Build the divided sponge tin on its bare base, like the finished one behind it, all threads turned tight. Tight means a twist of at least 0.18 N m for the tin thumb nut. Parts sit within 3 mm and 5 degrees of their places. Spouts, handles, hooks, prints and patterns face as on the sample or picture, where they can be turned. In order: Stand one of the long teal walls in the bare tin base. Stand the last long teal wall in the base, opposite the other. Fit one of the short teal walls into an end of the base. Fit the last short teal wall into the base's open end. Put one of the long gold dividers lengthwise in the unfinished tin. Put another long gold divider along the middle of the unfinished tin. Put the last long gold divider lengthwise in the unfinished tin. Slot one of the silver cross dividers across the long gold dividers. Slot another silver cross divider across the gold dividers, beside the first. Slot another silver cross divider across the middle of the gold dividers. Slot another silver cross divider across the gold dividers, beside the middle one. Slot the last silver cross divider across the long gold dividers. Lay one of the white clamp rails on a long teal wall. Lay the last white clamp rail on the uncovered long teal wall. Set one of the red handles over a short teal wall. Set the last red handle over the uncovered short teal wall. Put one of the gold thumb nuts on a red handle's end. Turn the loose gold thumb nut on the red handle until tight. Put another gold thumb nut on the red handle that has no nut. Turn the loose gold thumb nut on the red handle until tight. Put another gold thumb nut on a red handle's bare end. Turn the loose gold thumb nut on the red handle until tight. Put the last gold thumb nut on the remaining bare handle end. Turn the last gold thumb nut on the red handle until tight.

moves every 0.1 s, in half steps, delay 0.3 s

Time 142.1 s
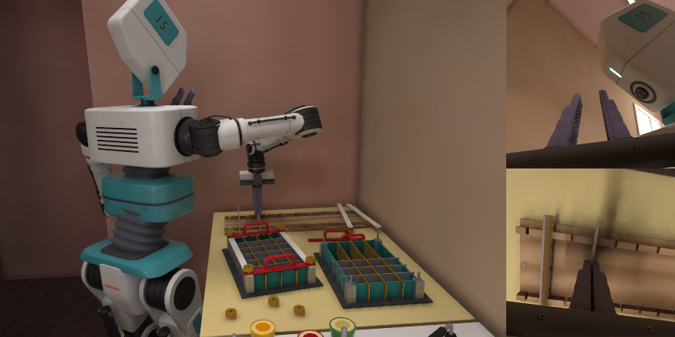C512 R502627604500600500600500507001e541532546 L445506585550426456424486436030e362612604

R503434495500506500500
R511424486500510500500
R532436462500520500500
R552456437500530500500
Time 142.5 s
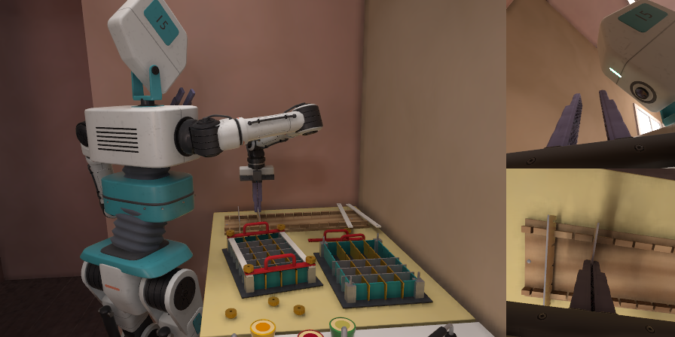C512 R503619603500600500600500504001e542529543 L445506585550425456424486437030e362612604

R561474422500534500500e513500395
R563484419498534500500
R563492419498534500500
R565496419498534500500
